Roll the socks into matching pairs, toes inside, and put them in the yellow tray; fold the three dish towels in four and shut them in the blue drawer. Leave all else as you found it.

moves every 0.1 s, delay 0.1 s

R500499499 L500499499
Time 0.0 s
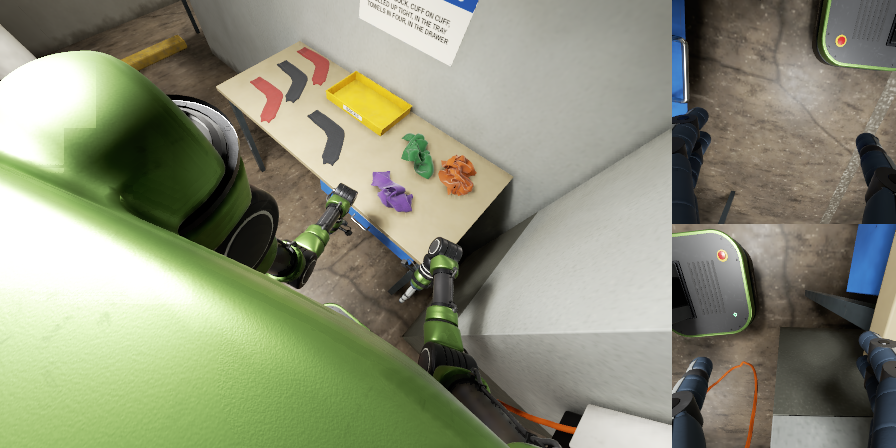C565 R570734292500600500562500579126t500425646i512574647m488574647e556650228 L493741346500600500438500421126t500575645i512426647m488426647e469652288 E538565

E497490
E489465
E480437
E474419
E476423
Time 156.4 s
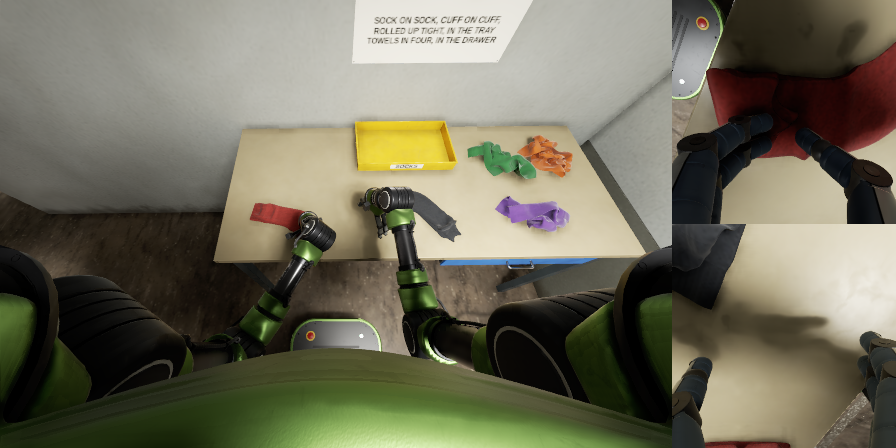C564 R537701355500600500551500414126t500425645i512574647m488574647e557656254 L481707340493599515459484590018t500518645i512483646m488483647e447657243 E500563

L503498493519500508500t500495500i500504500m500505500
L503499493519500508500t500495500i500504500m500505500
L503499494518500508500t500495500i500504500m500505500
L502500494516500507500t500495500i500504500m500505500
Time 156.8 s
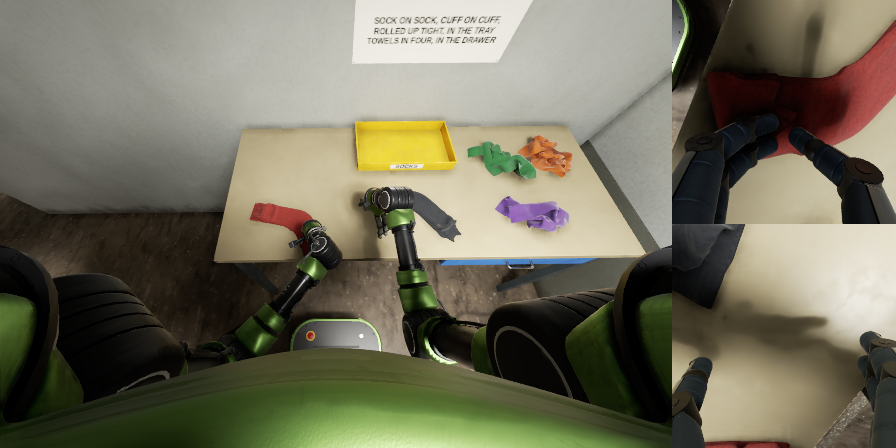C564 R537701355500600500551500414126t500425645i512574647m488574647e557656255 L482706339485593533461463584007t500512645i512487646m488489647e443656238 E500563

L502500494514500507500t500495500i500504500m500505500
L502500494514500506500t500495500i500504500m500505500
L503501494514500506500t500495500i500504500m500505500
L503501495513501506500t500495500i500504500m500505500
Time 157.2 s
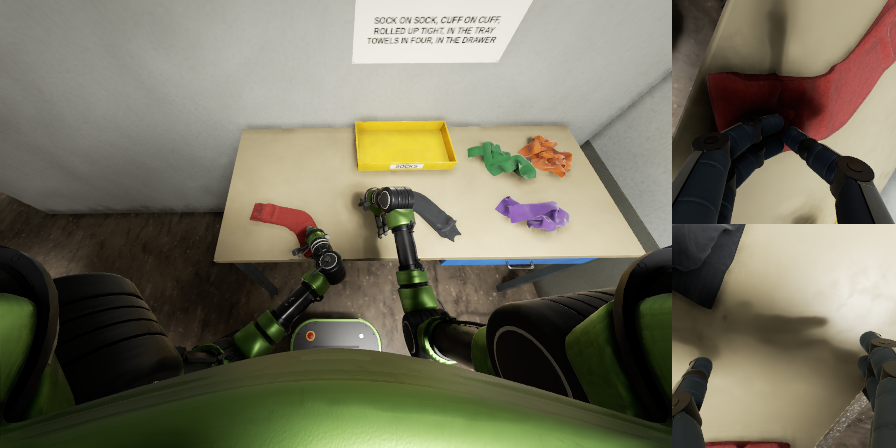C564 R537701355500600500551500414126t500425645i512574647m488574647e557656255 L482706338478585548464447577000t500507645i512491646m488494647e440656237 E500563

L502501496i500504500m500505499
L501501497505500503500i500505500m500505499
L500500498i500505500
Li500501500m500503499
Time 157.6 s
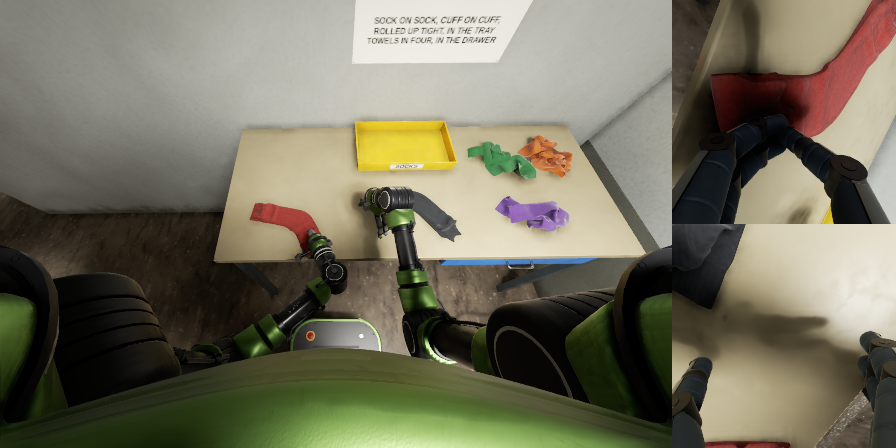C564 R537701355500600500551500414126t500425645i512574647m488574647e557656255 L483706337474578557468437571000t500504647i512494647m488496648e439656237 E500563

Lt500491495i500505497m500508496
Lt500483491i500511494m500514493
Lt500476486i500517491m500520490
Lt500476486i500518491m500520489
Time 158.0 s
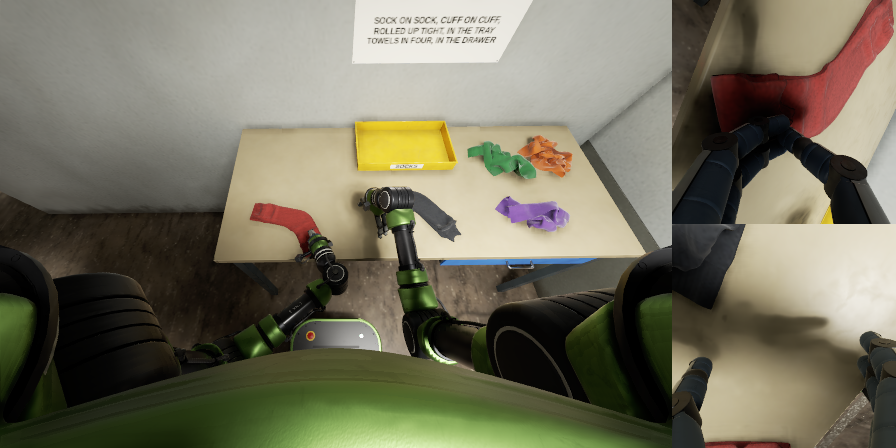C564 R537701355500600500551500414126t500425645i512574647m488574647e557656255 L483707337473577558468436570000t500501645i512497646m488498647e439656237 E500563

Li500517491
L499499499498500499500t500481488i500515492m500517490
L498498499493500497500t500495494i500503496m500504495
L497497498488500494500t500513500i500488500m500487499
L497496499484500492500t500518501i500485500m500481500
